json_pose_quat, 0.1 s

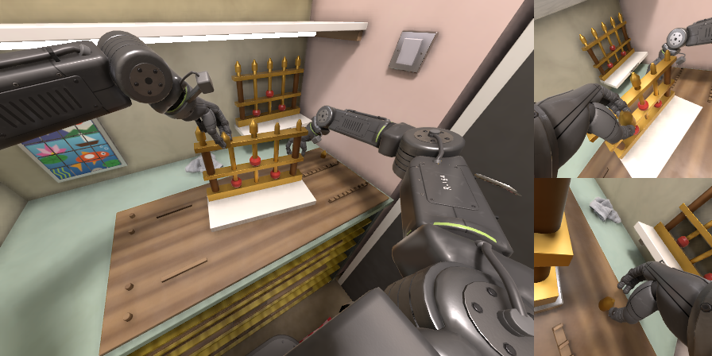R 616 -427 69, 0 0 -100, 87 50 0, 34, tips 13 16 104, 20 63 105, 5 62 105, -9 34 55, -18 33 50. L 503 -122 277, -17 -29 -94, -86 50 1, 17, tips 13 -24 104, 20 -54 105, 5 -54 105, -8 -35 47, -18 -35 43. Base. Camera 128 -41 490, 66 -34 -67, -46 -89 0
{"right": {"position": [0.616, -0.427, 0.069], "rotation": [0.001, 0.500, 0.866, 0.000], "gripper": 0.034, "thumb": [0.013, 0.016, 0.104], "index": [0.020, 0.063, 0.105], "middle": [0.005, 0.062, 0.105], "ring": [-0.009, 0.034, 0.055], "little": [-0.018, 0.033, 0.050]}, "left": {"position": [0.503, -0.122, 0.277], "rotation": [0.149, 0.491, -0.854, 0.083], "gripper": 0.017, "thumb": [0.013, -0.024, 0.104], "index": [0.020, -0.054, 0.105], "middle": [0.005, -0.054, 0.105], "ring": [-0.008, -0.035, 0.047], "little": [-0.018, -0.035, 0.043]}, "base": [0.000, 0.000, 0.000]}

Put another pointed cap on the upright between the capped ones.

{"right": {"thumb": [0.013, 0.016, 0.105], "little": [-0.018, 0.033, 0.049]}, "left": {"position": [0.550, -0.144, 0.297], "rotation": [0.147, 0.492, -0.853, 0.087], "gripper": 0.003, "thumb": [0.014, -0.035, 0.101], "index": [0.019, -0.048, 0.104], "middle": [0.005, -0.049, 0.103], "ring": [-0.008, -0.036, 0.047]}}
